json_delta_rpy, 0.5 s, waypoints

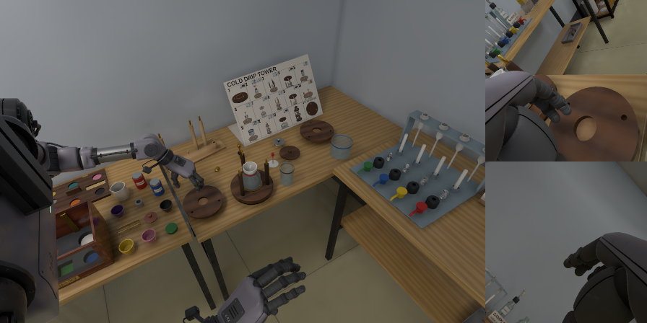R 399 -184 339, 87 -8 -50, 50 20 84, 96, tips 15 -12 123, 26 105 124, 5 106 125, -16 106 122, -40 102 103. L 357 407 104, 1 1 -100, -75 66 0, 74, tips 15 -2 125, 24 -91 126, 5 -91 125, -11 -40 66, -27 -38 59. Base. Camera 267 -386 925, 28 67 -69, 88 -47 -10

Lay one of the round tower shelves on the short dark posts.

{"right": {"position": {"x": 0.9, "y": -0.4, "z": 0.3}, "rotation": {"roll": 0.0, "pitch": 0.0, "yaw": -0.1}}, "left": {"position": {"x": -5.7, "y": -1.0, "z": -13.8}, "rotation": {"roll": -0.3, "pitch": 0.4, "yaw": -1.3}, "thumb": {"thumb_x": 0.1, "thumb_y": -0.7, "thumb_z": 0.0}, "index": {"index_x": 0.2, "index_y": -0.2, "index_z": 0.0}, "middle": {"middle_x": 0.0, "middle_y": 0.3, "middle_z": 0.0}, "ring": {"ring_x": -0.2, "ring_y": -0.1, "ring_z": -0.7}, "little": {"little_x": -0.3, "little_y": -0.3, "little_z": 0.4}}}
